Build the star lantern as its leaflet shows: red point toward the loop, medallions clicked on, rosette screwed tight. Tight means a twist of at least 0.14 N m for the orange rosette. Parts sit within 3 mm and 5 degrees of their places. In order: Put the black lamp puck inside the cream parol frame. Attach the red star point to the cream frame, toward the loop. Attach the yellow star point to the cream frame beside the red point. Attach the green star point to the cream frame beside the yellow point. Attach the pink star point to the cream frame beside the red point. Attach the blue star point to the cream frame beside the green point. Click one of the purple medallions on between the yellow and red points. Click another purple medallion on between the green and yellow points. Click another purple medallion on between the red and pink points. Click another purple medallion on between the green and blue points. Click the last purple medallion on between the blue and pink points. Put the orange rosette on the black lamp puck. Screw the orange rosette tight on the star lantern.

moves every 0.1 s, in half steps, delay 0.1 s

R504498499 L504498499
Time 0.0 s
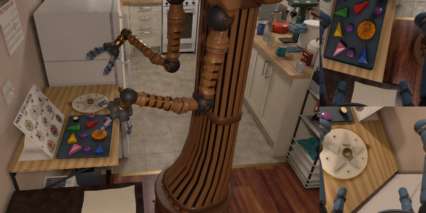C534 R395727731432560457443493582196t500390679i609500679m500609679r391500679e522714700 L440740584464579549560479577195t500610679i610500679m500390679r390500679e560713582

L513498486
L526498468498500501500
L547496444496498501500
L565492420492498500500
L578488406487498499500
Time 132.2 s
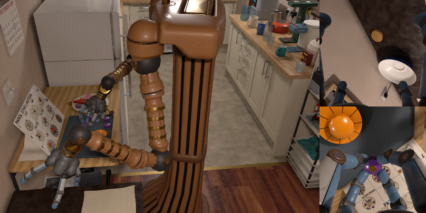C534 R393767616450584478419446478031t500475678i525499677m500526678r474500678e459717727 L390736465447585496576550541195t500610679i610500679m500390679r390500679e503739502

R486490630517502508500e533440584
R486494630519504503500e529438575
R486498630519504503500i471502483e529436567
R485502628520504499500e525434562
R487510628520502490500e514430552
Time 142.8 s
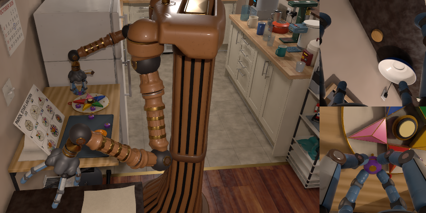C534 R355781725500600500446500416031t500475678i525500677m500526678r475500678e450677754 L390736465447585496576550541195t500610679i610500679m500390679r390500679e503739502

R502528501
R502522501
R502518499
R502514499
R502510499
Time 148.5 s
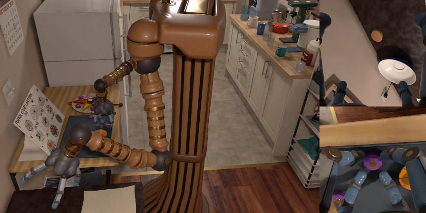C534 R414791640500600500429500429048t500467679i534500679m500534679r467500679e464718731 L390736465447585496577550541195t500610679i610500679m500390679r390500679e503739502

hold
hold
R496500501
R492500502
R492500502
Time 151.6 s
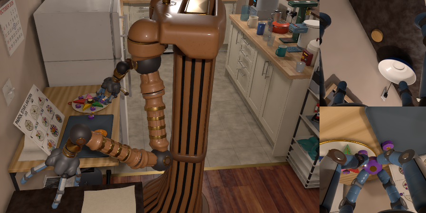C534 R407766678448585507422456456031t500476677i526500677m501526678r475500678e503702757 L390736465447585496576550541195t500610679i610500679m500390679r390500679e503739502

R476512623499532490500i471501483m498470482r529499482e535490507
R475520606493528473500e509516489
R476526587484526457500e470518489
R480530564478524448500
R481532545478520448500
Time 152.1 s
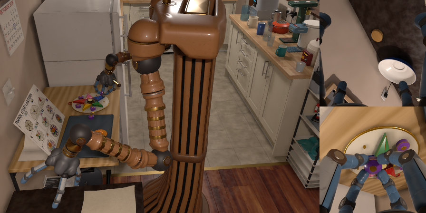C534 R401773709479597509403480485031t500476677i526500677m500526677r475500678e505701758 L390736465447585496576550541195t500610679i610500679m500390679r390500679e503739502

R488534526483516461500
R495532512489512476500
R501518504495506489500
hold
hold
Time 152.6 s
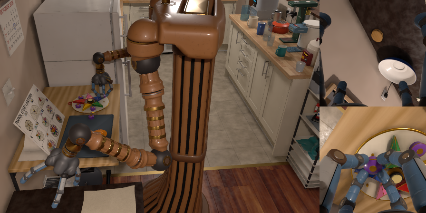C534 R400780713500600499400500495031t500476677i525500677m500526677r475500678e495702756 L390736465447585496577550541195t500610679i610500679m500390679r390500679e503739502

hold
R500512500
R502526499
R504530499
R502526499
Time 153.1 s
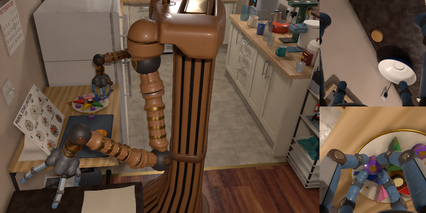C534 R400784713500600500400500495031t500476677i525500677m500526677r475500678e495704755 L390736465447585496577550541195t500610679i610500679m500390679r390500679e503739502

R502522499
R502518499
R502514499
R502510499
R502510499
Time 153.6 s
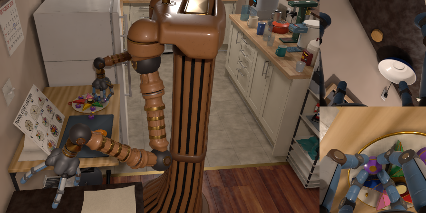C534 R400789713500600500400500495031t500476677i525500677m500526677r475500678e495706753 L390736465447585496576550541195t500610679i610500679m500390679r390500679e503739502

R502510499
R502508499
R502508499
hold
hold
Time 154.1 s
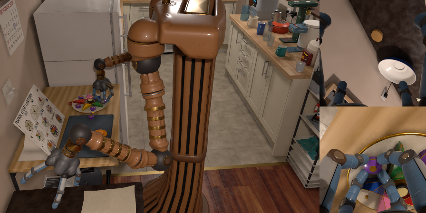C534 R400791713500600500400500495031t500476677i526500677m500526677r475500678e495706753 L390736465447585496576550541195t500610679i610500679m500390679r390500679e503739502

hold
Rt500510495i485500493m499484492r516500492
R500502500t500501500i499500500m500499500r501500500
Rt500499500i501500500m500501500r499500500
R502500501t500499500i501500500m500502500r499500500
Rt500499499i502500499m500502499r499500499
R502494499t500498499i502500499m500502499r498500499
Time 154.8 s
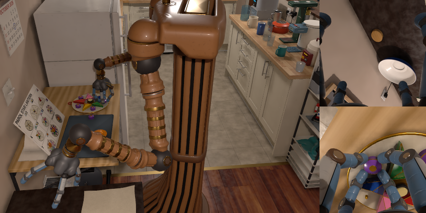C534 R400790713500600500400500495036t500473678i528499678m501528678r473499678e495706753 L390736465447585496577550541195t500610679i610500679m500390679r390500679e503739502

R501472498t500496500i504500500m500504500r496500500
R500450494503498503500t500497500i503500500m500503501e495480514
R501436479510492520500t500497501i502500501r496500501e517478518
R502430462517482539500t500498501i502500501m500501501
R502440446520478551500t500498501m499501501
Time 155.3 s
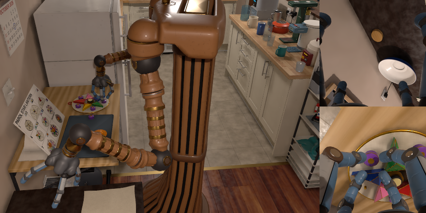C534 R399779710489599505401490490044t500469678i531499678m501532678r468499678e500702756 L390736465447585496577550541195t500610679i610500679m500390679r390500679e503739502

R497452430521476552500t500498501r498501501
R488462410516472543500i501501500m500501500
R479472392510466530500t500499500m500501500
R474490381506462515500
R471502379502462501500
